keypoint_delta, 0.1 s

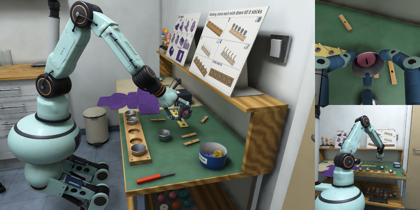R 115 389 873, 68 70 21, 3 26 -96, 50, tips 0 -32 146, 29 16 147, -29 17 146. Base. Camera 503, 0 38 93, 100 1 0

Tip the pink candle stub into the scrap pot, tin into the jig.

R523501449524482479502495517t500508498i490494497m511494496 B500500500
